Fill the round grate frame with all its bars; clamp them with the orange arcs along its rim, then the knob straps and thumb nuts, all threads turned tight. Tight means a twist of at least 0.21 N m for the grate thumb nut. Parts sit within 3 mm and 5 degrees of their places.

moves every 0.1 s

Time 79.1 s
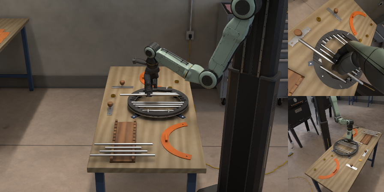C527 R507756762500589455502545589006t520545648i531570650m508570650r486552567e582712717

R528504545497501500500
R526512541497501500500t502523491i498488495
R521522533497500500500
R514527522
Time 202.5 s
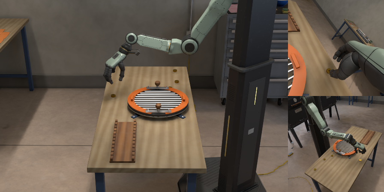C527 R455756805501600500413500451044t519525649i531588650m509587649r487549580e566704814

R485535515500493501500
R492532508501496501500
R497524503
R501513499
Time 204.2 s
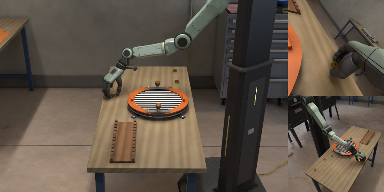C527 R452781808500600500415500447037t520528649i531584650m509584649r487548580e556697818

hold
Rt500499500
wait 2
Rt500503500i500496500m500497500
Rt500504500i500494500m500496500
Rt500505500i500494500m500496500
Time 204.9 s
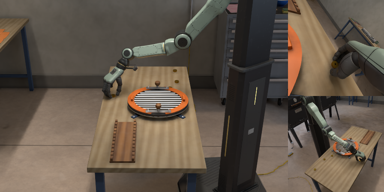C527 R452781808500600500415500447032t520530649i531580650m508582649r487548580e556697818

Rt500504500i500494500m500496500
Rt500504500i500494499m500496500
Rt500504500i500494499m500496500
Rt500504500i500499500m500496500
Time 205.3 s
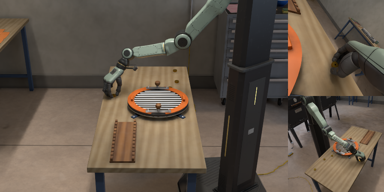C527 R452781808500600500415500447023t520533649i531574650m508577650r487548580e556697818

Rt500499500m500496500
Rt500503499i499498500m500499500r500500499
Rt500507498i499496499m499499499r500500497
R500501500t500509498m499499499r500500496
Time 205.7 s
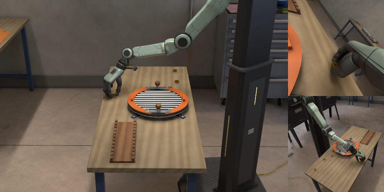C527 R452781808500600500415500447022t520534649i531574650m508576650r487548579e556697818

Rm500498499r500500496
Rt501509498i500496499m500497499r500500496
Rm500496499r500500497
Rr500500497
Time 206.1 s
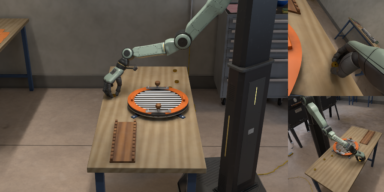C527 R452781808500600500415500447021t519535648i531573650m508576650r487548574e556697818

Rt501510498r500501497
Ri499495498m500496498r500501497
Rr500501497
R500496500r500501497
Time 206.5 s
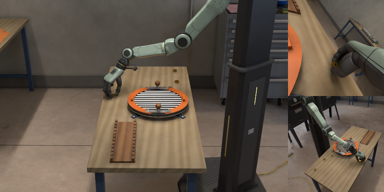C527 R452781808500600500415500447020t520535649i531573650m508575649r487550570e556697818

R500488500
R500475499
R501461498r500502499
R505454494500498500500
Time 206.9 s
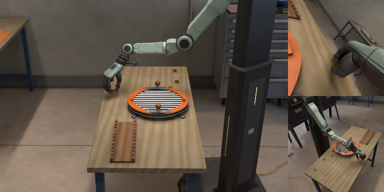C527 R452771808500600500415499447020t520535649i531573650m508575649r487551568e560700817

R510452488500496499500
R517458480500494499500
R523466471500492499500
R529478464500489499500
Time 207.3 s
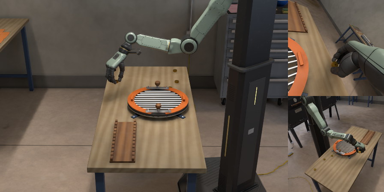C527 R458754801500600500419500441020t520535649i531573650m508575649r487552567e566704814

R531487460500488500500
R533495458499488499500
R534499458499487499500
R534500458500487499500
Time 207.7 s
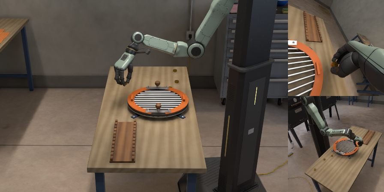C527 R473749781499600500432500426020t520535649i531573650m508575649r487552567e574709808

R533500458500487499500
R533500458499487499500
R534501458499488499500
R533502459499488499500
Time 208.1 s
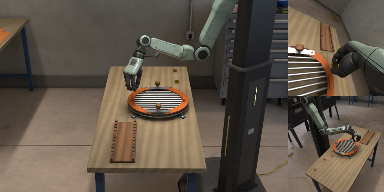C527 R487749763500600500447500415020t520535649i531573650m508575649r487552567e582712804

R532504460499488500500
R529507463499489500500
R525513469500491499500
R519516476500493499500
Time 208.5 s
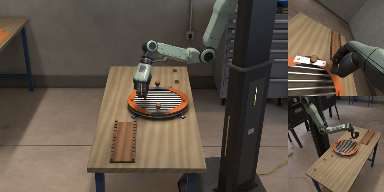C527 R500752747500600500462500408020t520535649i531573650m508575649r487552567e587713800

R513517484499495500500
R507514491499497500500
R503510496
R502505499
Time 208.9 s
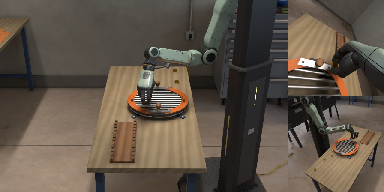C527 R504758742500600500466500406020t520535649i531573650m508575649r487552567e590714799

R501502500
R500500500
hold
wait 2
R500506500
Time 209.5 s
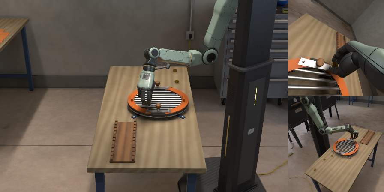C527 R504759742500600500466500406020t520535649i531573650m508575649r487552567e590714800

R500513499
R501516499
R500515499
R501513500
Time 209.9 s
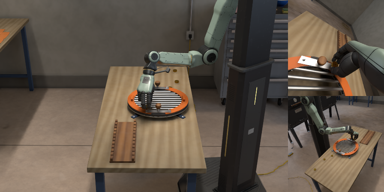C527 R504766741500600500466500406020t520535649i531573650m508575649r487552567e590714800

R501509500
R501505500
hold
R500500500
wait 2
Rt500505499i499498500m500498500
Rt499500500i500499500m500499500
Rt500499500i500501500m500501500
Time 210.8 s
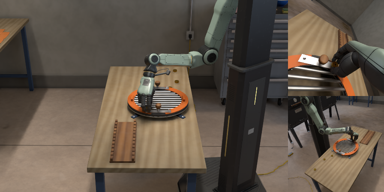C527 R504768741500600500466500406021t519535649i531573650m508576650r487552567e591714800

hold
Rt500499500i500501500m500501500
Ri500502500m500502500
Rt500497500i500504500m500503500
Ri500503500
Rt500499500i500503500r500499503
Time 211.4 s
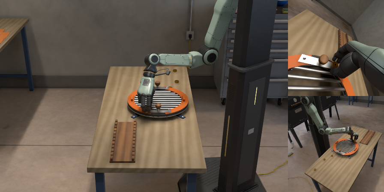C527 R504768741500600500466500406029t519531649i531578650m508579650r487552567e591714800

Ri500503500m500501500r500499506
R496500503r500499506
R490500508500499500500m500501500r500499506
R485500505r500498505
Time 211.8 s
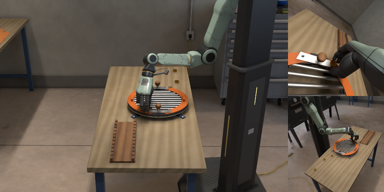C527 R502768743500600500467500406030t519531649i531581650m508580650r487551574e589714800

R484500493r500498505
R494500484i499499500
R508500481
R518500484r500500501
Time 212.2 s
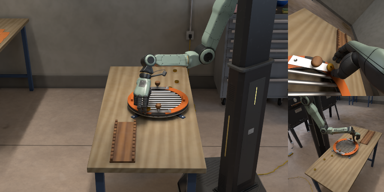C527 R499768738500600500467500406034t514527649i531581650m508581650r487549579e585713797

R524500486t505505500
R526500498t513510500
R525500516t516518499
R510500525t510516498
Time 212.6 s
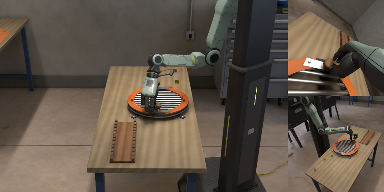C527 R510768740500600500467500405029t522533649i530581650m508581650r487549580e594715800

R491501524t501503499
R477501519t497498500
R471501516t496496501m499492498
R475501505m499489497
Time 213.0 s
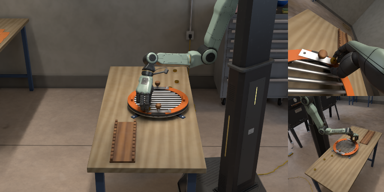C527 R501768746500600499468499405034t520532649i532590651m508582650r487549580e590714801

R483500485i498488498m500495499
R498500473i499490498m500500501
R510499475i500498500m500502501
R519500482i500501500
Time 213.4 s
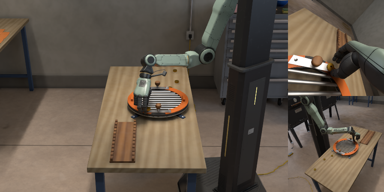C527 R500768738500600500467500406035t512525649i531579650m508580650r487549580e585713797

R523500485
R525500497t512510499
R525500515t516518499i500501500
R511500526t509517498
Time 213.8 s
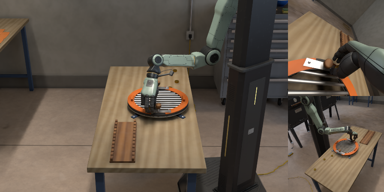C527 R510768740500600500467500405029t522533648i531580650m508581650r487549580e594715800

R491501525t501503500
R476500519t497498500
R470501516t496496501m499491498
R475502504m499489497
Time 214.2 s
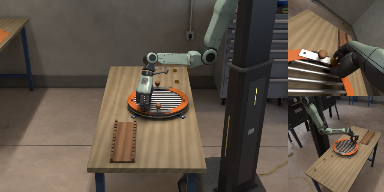C527 R501768746500600499468499405034t520532649i532590651m508581650r487549580e590714801

R483501485i498488498
R497499474i499490499m501500500
R510498475i500498500m500502501
R519500482i500501501
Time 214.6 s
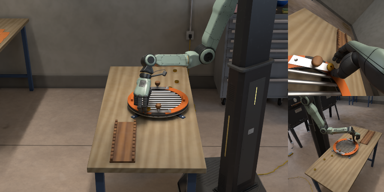C527 R500768738500600500467500406035t511525649i531579650m508580650r487549580e585713797

R523501485i500502500m500501500
R525501497t513510499
R525500515t517518499i500501500
R511499526t510517497
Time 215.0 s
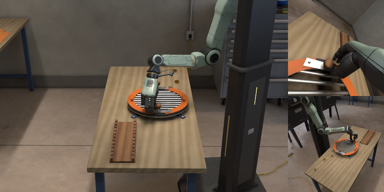C527 R510769740500600500467500405029t522533648i531581650m508581650r487549580e594715800

R491501525t501503499
R476501519t497497501
R470502516t496495501m499492498
R475502504m499488497
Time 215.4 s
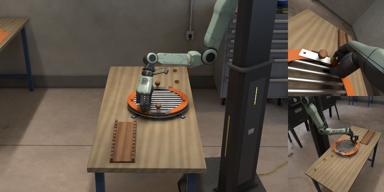C527 R501769746500600499468499405035t520532648i532590651m508582650r487549580e590714801

R483500485i497488498m499495499
R497499474i498490498m499500500
R510499475i500498500m500502501
R519500481i501501500
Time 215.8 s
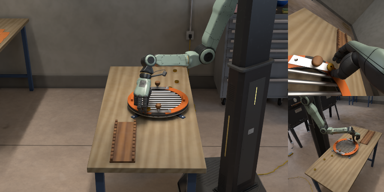C527 R500769738500600500467500406036t512525649i530579650m508580650r487549580e585713797

R523500485t505505500
R525501497t513511500i500501500
R525500516t516519500
R510500526t509517498
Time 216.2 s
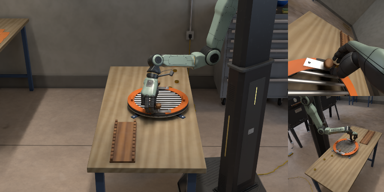C527 R510769740500600500467500405028t522533649i531580650m508580650r487549580e594715800

R491501525t501503500
R476501519t497497500
R470502516m499492497
R474501505m499489496
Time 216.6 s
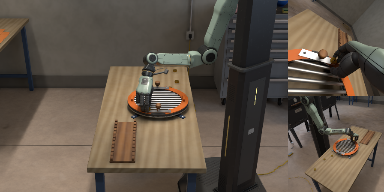C527 R501769746500600499468499405034t520533648i532590651m508581650r487549580e590714801

R483500486t499499500i497489498m500496498
R497500474t499499500i498490498m500500501
R510499474i500498500
R519500481i501501500m500501501
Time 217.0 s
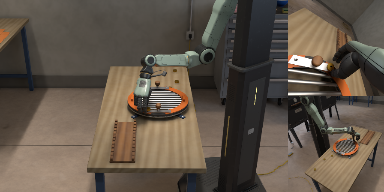C527 R500769738500600500467500406036t512525649i530579650m508580650r487549580e585713797

R523500485t505505500i501502501
R525500497t512511500
R525500515t516518499
R510500526t510517498
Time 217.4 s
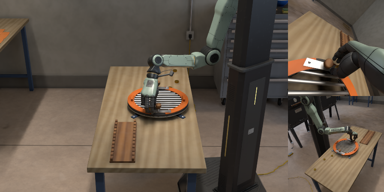C527 R510769740500600500467500405028t522533648i531580650m508581650r487549580e594715800

R491501526t501503500
R476501519t497498501
R470502516t496496501m499491498
R475501504t498497500m499489497
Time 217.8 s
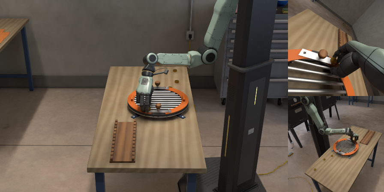C527 R501769746500600499468499405034t520533649i533590652m508581650r487549580e590714801

R483500485i497489498
R497499474i498490498m500501500
R510499475i499498499
R519500482i500501500
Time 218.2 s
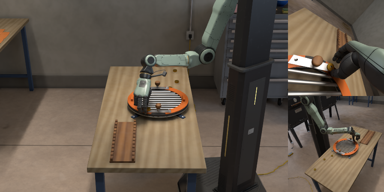C527 R500769738500600500467500406036t512525649i530579649m508581650r487549580e585713797

R523500485
R525501497t512510500
R524500515t515519499
R510500526t509516498
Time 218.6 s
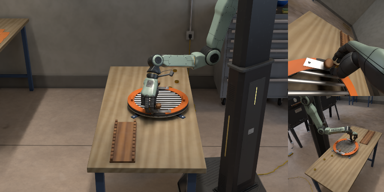C527 R510769740500600500467500405028t522533648i530580650m508581650r487549580e594715800

R491501526t501503500
R476500519t497497500m500499500
R470501516t496496501m499491498
R474502504m499488497
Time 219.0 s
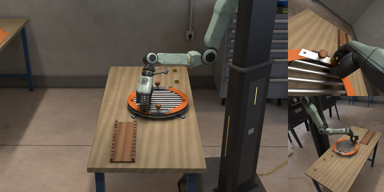C527 R501769746500600499468499405034t520532649i532590651m508581650r487549580e590714801

R483501485i498488498m500495499
R493499478i499490498m500500501
R498498486i500498500m500502501
Ri500501501
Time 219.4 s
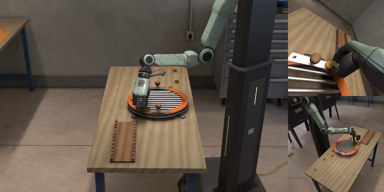C527 R498769740500600500467500406029t520532649i531579650m508580650r487549580e584712798

R500500500i500502501
Ri500501500
hold
hold
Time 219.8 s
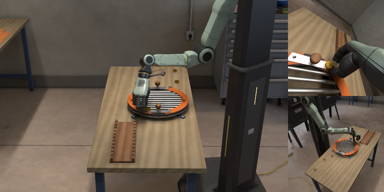C527 R498769740500600500467500406029t520532649i531580650m508580650r487549580e584712798

R508500492
R517500486
R522500485
R526500489t510505500
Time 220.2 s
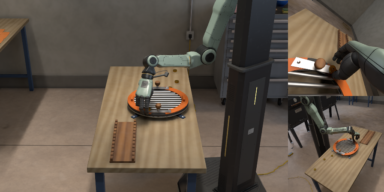C527 R503769737500600500467500405043t507519649i531580650m508581650r487549580e588713798

R526500506t516512499
R520500522t515519498
R501501529t504507499
R484501526t498500500
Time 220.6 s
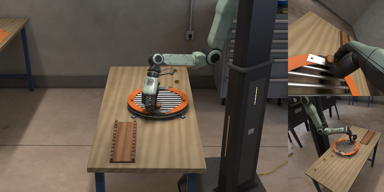C527 R509769744500600499468499405032t523535648i531580650m510591652r487549580e596716801

R474501521t496497501m499494498
R474502513m498485496
R477502494i497490499m499485496
R486501475i496483498m500496499
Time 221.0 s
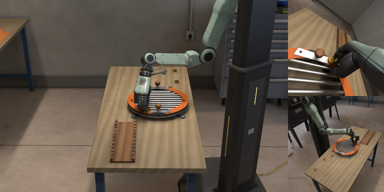C527 R499769744501600499467500405030t520532649i531583651m508578649r487549580e587713800

R502499470i498489498m500501501
R514499476i500499499m500503501
R521500484
R525500489t508507500i501504501
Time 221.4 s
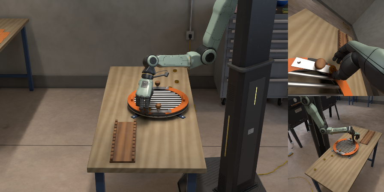C527 R503769737500600501467501405043t508518649i531579649m508580650r487549580e588713798

R526500505t514514499
R519500522t512519498
R501501530t504507499
R484501527t499500500
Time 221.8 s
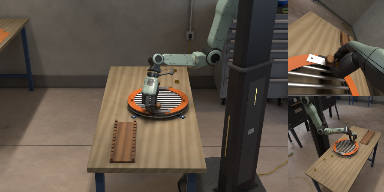C527 R510769743500600499468499405030t523535648i531581650m508586651r487549580e596716801

R474501521t497497501
R474502513m499485497
R476501495i497492499m500484496
R482501476i495484498
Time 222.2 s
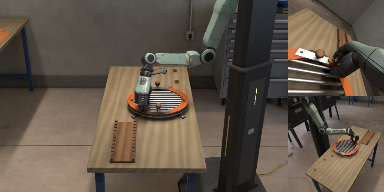C527 R500769745500600499468499405033t520532649i533588651m508579650r487549580e587713800

R499500471i497487498m501500500
R513499476i499498499m500503501
R522499483i500502500
R526500489i501504501
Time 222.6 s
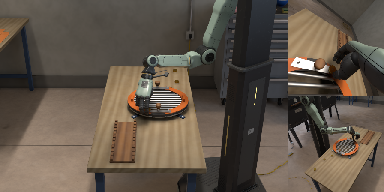C527 R503769736500600500467500405040t504521648i530579650m508580650r487549580e587713797

R527500506t516511500
R522500522t519518499i500501500m500501500
R502500529t508510498
R485501527t500501500
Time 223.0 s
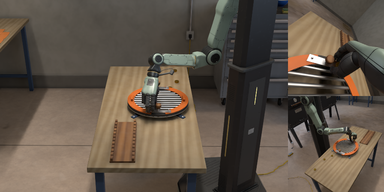C527 R509769744500600499468499405031t524535648i531580650m510590652r487549580e595716801

R474501521t496497501m499494499
R472502513m498484497
R473500495t498498500m498481495
R481500477i495486498m499488497
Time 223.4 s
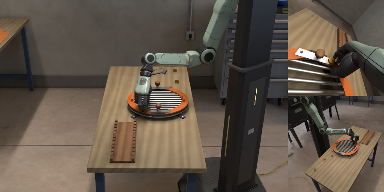C527 R499769744501600500468500405030t520532649i531584650m508578649r487549580e587713800

R499500472i498489498m501500500
R514499476i500498500m501504501
R522499483i500501500m500504501
R526500489t508505500
